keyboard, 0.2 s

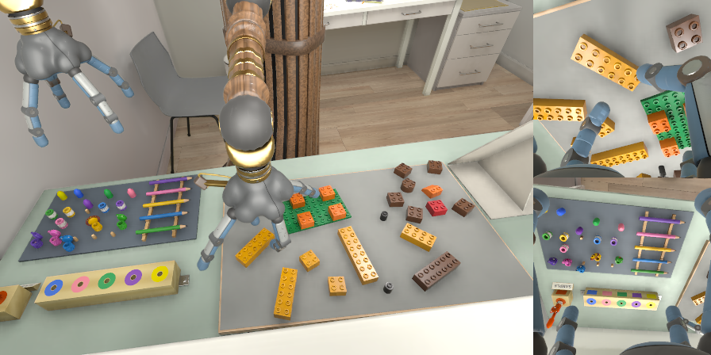R -438 326 567, 0 100 0, 83 0 -56, 195, tips 0 -110 179, 109 0 179, 0 109 179, -109 0 179. L -50 524 359, 0 100 1, -58 0 82, 54, tips 0 37 179, 145 0 157, 0 -37 179, -146 0 157. Base. Camera 595, -6 71 70, 100 9 0

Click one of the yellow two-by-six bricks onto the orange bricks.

L> a18 f1 s9 q2
